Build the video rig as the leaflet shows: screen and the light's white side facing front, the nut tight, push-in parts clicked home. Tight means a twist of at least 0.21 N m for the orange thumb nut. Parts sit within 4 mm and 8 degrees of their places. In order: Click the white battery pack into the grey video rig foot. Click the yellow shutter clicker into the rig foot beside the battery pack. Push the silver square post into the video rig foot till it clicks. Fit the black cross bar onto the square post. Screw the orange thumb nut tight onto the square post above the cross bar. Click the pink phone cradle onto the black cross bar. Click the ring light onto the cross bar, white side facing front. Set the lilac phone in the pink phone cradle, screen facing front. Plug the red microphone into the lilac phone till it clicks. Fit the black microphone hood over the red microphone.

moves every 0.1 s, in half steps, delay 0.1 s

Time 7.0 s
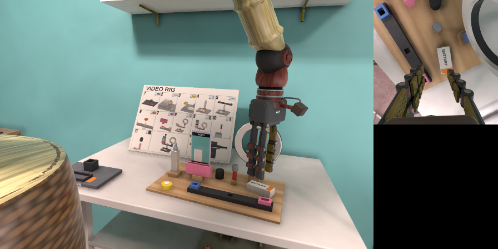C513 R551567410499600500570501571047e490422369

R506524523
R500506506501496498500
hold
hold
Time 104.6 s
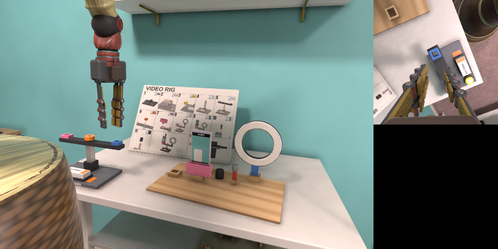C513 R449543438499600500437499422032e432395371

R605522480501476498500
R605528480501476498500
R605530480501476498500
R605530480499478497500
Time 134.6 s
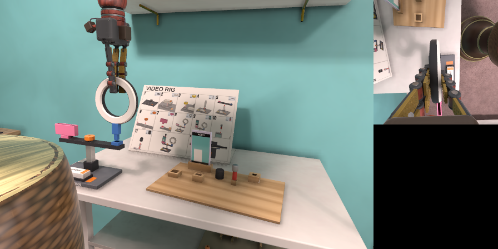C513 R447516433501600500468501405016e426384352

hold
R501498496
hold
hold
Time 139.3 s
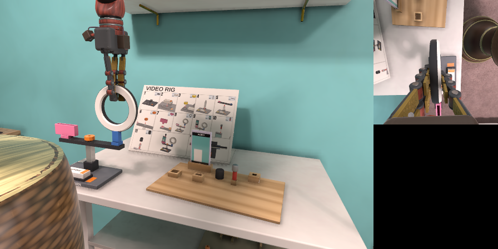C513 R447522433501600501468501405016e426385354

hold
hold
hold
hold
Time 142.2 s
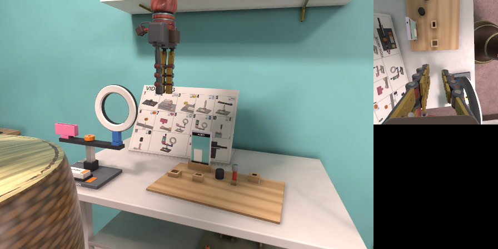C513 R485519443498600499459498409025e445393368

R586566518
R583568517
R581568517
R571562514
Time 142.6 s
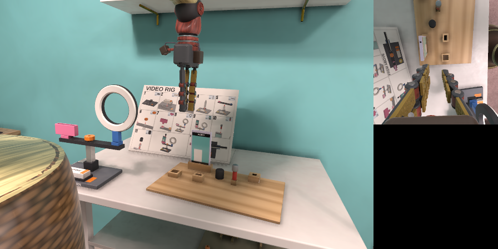C513 R504535448498600499459498409025e457403378

R555554511
R534534506
R511514504
hold
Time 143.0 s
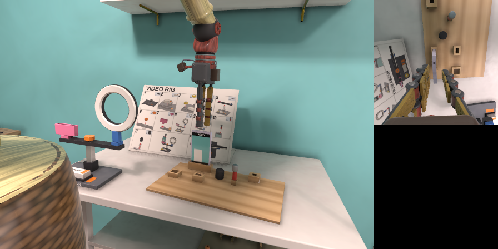C513 R513543449498600499459499409025e464410382

hold
hold
hold
hold
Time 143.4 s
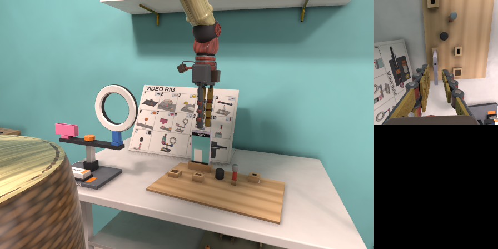C513 R512543450499600500459499409025e463410382

R496498499
R496498501
hold
R496496499
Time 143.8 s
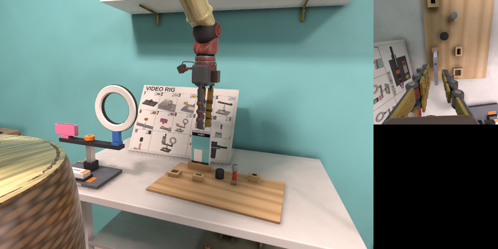C513 R512543450499600500459499409025e463410383

hold
hold
R499516497
R499536497
R497552495
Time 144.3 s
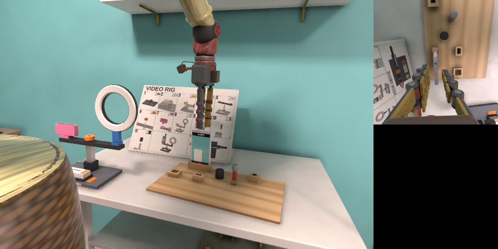C513 R512545450499600500459499409025e464412384

R499552497
R497542497
R498528499
R496512499
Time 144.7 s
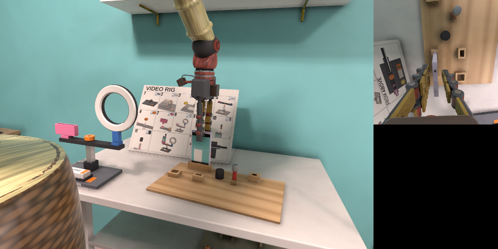C513 R512556450499600499459499409025e466416387

hold
hold
R499496497500500500475
hold
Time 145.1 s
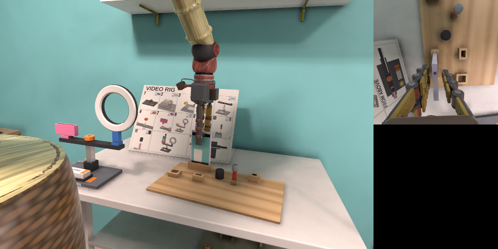C513 R512557450499600500459499409025e466417387

hold
hold
hold
hold
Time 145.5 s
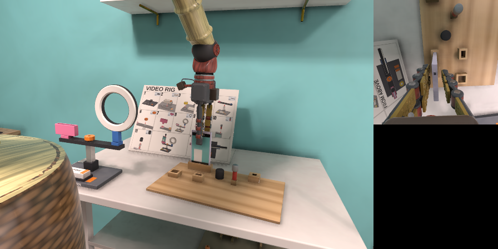C513 R512557450499600499459499409014e466417387

hold
hold
hold
hold
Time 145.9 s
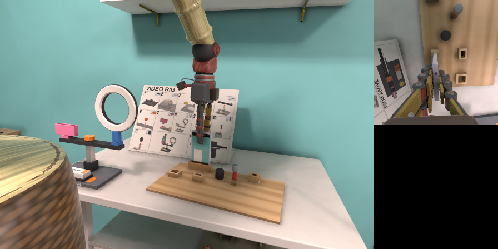C513 R512557449499600499459499409008e466417387

R496494499
R496482499
R496466499
R494448498
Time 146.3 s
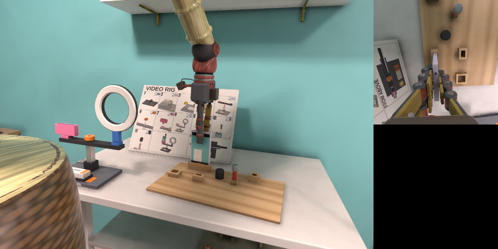C513 R512556450499600499459499409008e466415386

R485438500
R463426503
R439420506
R420424509
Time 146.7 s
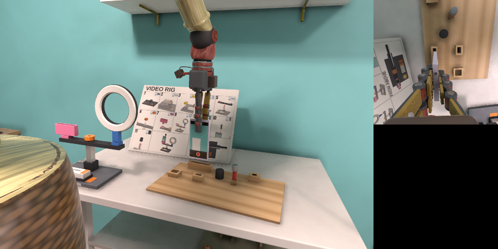C513 R508543450499600500459499409008e459407381

R406432513500498500500
R399440515498490499500
R399444515498482499500
R397448514499484502500
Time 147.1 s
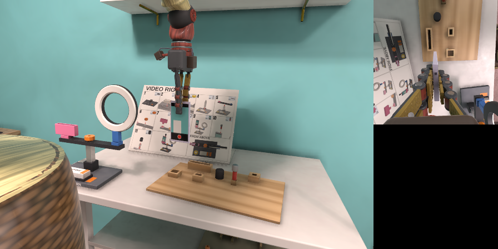C513 R489531452501600499463500407008e447399377

R395450514
R393454509499498502500
R391460506
R389466501
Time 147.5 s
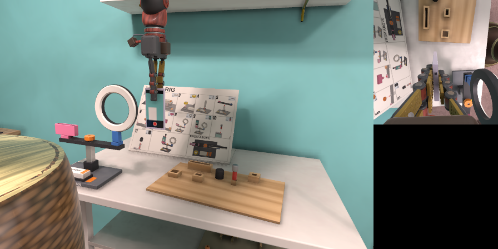C513 R465521455501600499468500405008e436393372

R387472499
R389478495
R388482490
R387488488
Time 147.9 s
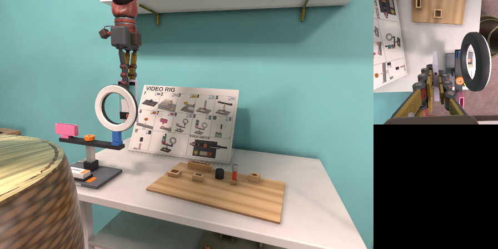C513 R443517454501600499468499405008e427389368

R388494484
R388498482
R389500480
R391500481
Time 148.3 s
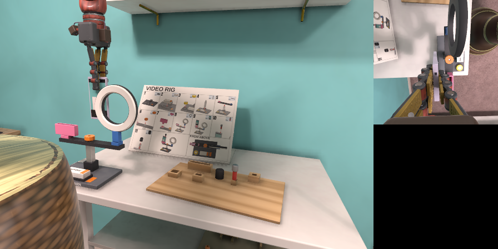C513 R423516451501600499468499405008e419387364

R400500484
R423504486
R447506490
R475506494
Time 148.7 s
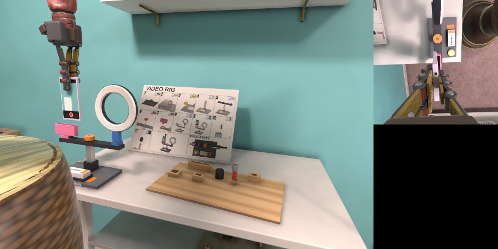C513 R404518448501600499468499405008e413387363

R493502496501500503500
hold
hold
R501496498
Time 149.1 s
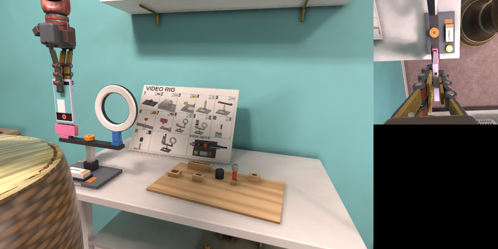C513 R403518448500600499468499405008e413387363

R499498497
hold
hold
hold
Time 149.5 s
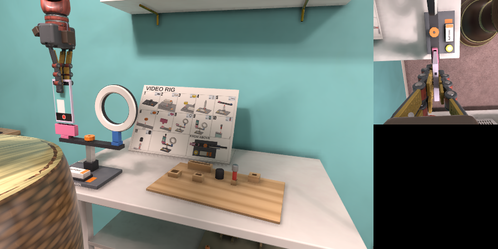C513 R402519448500600499468499405008e413388363

hold
hold
R503496497
R506494495
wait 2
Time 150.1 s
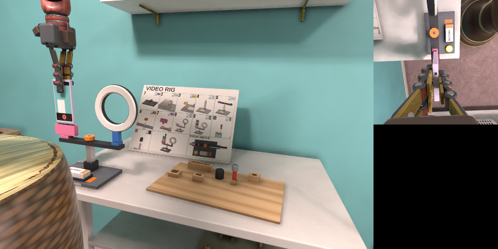C513 R403518447500600499468499405008e413387363

hold
hold
R499498497499500497500
R497500497498498493500
R494502498498498493500
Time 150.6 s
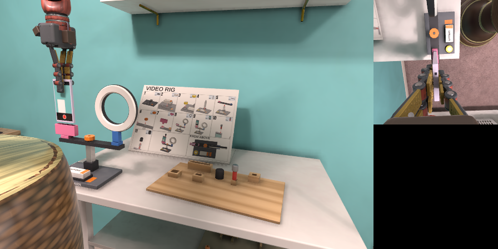C513 R403519447501600499468499405008e413388364

R496504499499498496500
R499504497
R503500497
R503498499
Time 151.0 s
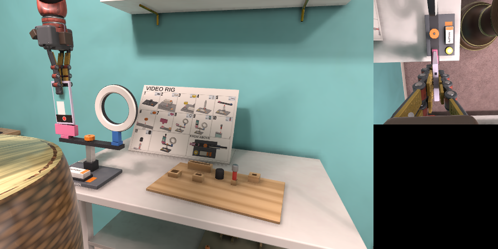C513 R402520448504600498469499405008e412388365

R502500501
R499500502
R497500501
R496502499
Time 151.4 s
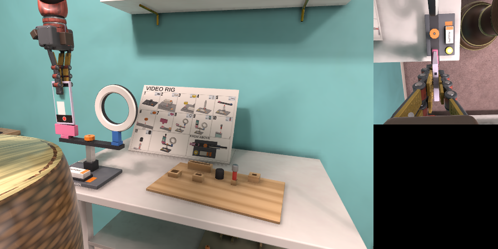C513 R402520448504600498469499405008e412389366

R497502497
R499502496
R501504496
R504506495503500505500
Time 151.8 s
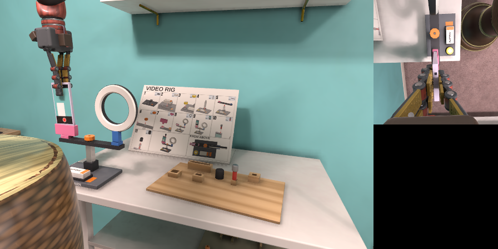C513 R402522448505600498469499405008e411389366

R506508495502500507500
R506508495
R506506495501500504500
R506506495501500504500
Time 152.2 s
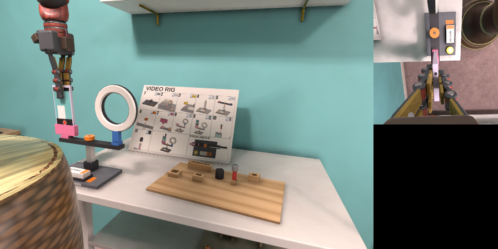C513 R402524448502600498469499405008e412389367

R506506495
R504508495501500503500
R501508496
R501508496
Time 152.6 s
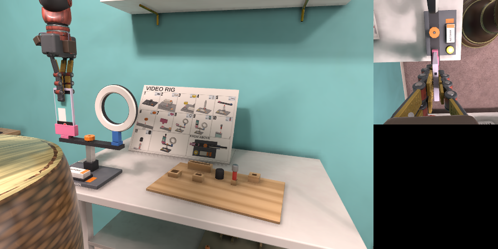C513 R403526447500600499469500405008e413390367

R501506496
R501504496
hold
hold
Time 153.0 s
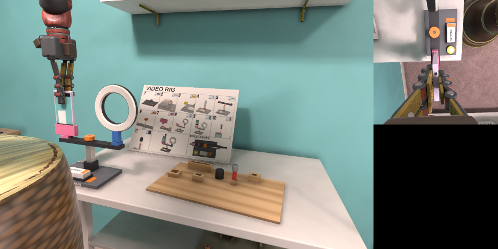C513 R403527447500600500469500405008e413390368

R501496498500500500500
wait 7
R501496496500500500513
hold
hold
hold
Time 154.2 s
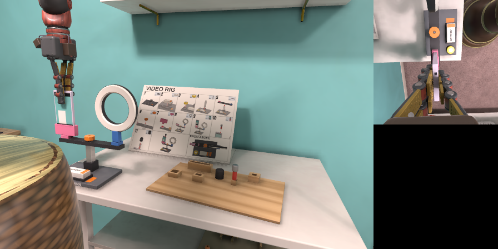C513 R403527448500600499469499405009e413390368

hold
hold
R503490499
R503464499
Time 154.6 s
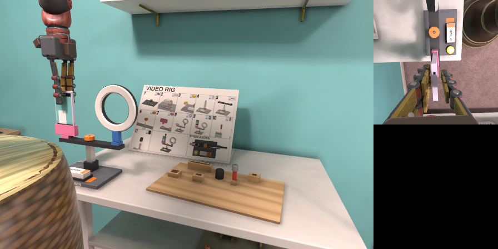C513 R403526448500600499469499405021e413390368

R503436497500500500511
R511422497
R526430498500502500500
R556452503
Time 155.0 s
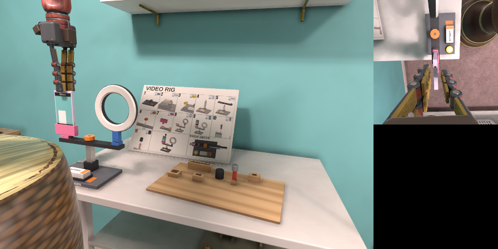C513 R405514447500600500469500405022e414386361

R584472507500504500500
R606494510498506499500
R614506510500508500500
R617516507500508500500
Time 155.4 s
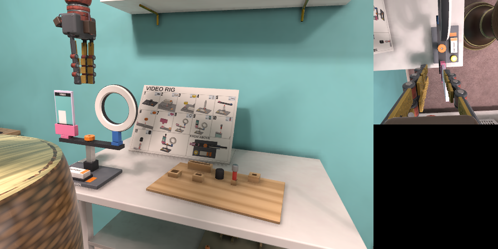C513 R424512450499600499465499406032e420386362

R616520503500508500500
R616526498501508498500
R615530494501506498500
R615536487501506498500
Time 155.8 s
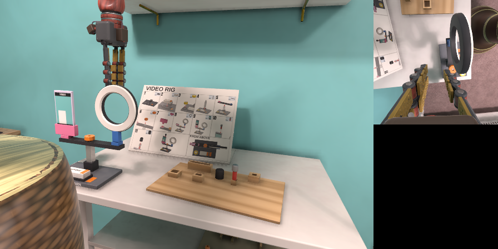C513 R447517451498600499460499408032e428389366

R613538481499506497500
R609542473499508496500
R606544468501508496500
R602548462501508498500
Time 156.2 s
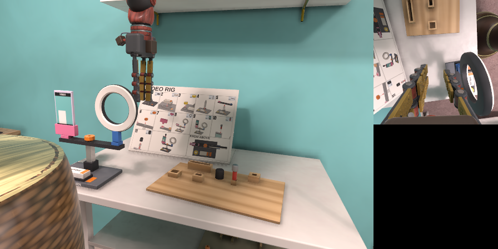C513 R471527446499600499455499411032e438393370

R601552458501506498500
R599552457501506498500
R597552457501506498500
R597550457501508498500
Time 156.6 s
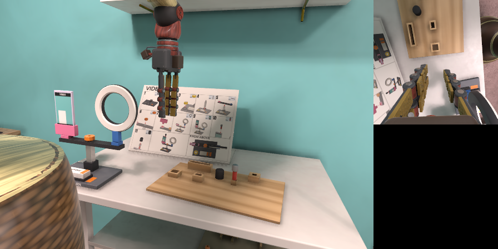C513 R488536440498600499452499412032e449398372

R599552457
R600550460499506497500
R600550462499506497500
R600548462
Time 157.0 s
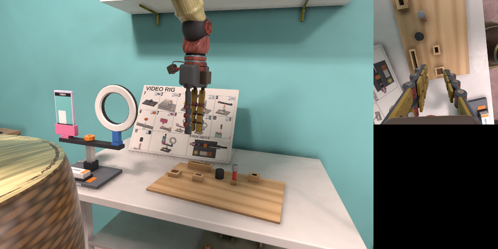C513 R509547432498600499448498415032e462405374

R599548464
R599546464
R592546466
R576540471
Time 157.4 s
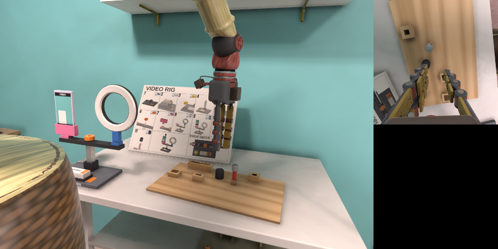C513 R531558425498600499447498415032e475414375

R552532481
R526516491
R506504495
R498496499
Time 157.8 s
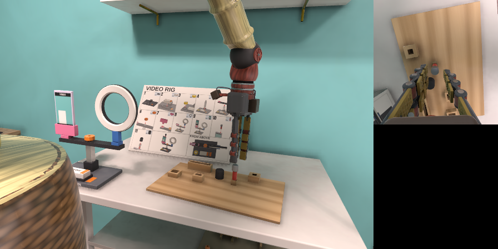C513 R536561424498600499447498415032e480418375

hold
R498498499501500498500
hold
R498502499
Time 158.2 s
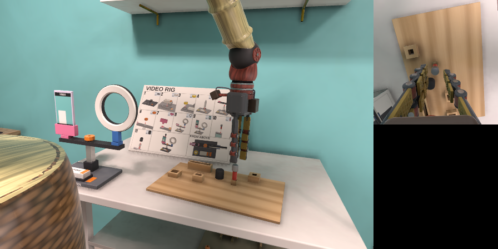C513 R536561423499600499447499415032e480418375

R497520501
R495540503
R496546501
R496534499
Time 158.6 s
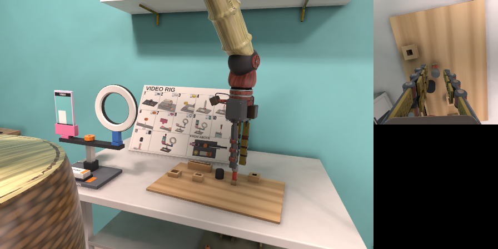C513 R536569424499600499447499415032e482422377

R499516497
hold
hold
R496494499500500500476
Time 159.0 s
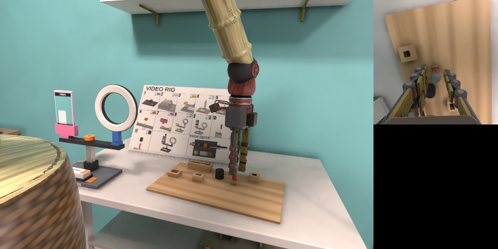C513 R536571424499600499447499415032e483424377

hold
hold
hold
R498496499
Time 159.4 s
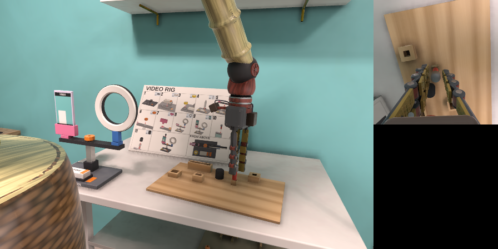C513 R536571424499600499447499415017e483424377

hold
hold
hold
R498492499
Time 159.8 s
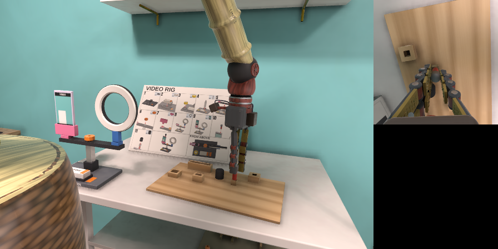C513 R536571424499600499447499415016e483424378

R499478497
R494460498
R482436503503498499500
R466424508501494498500
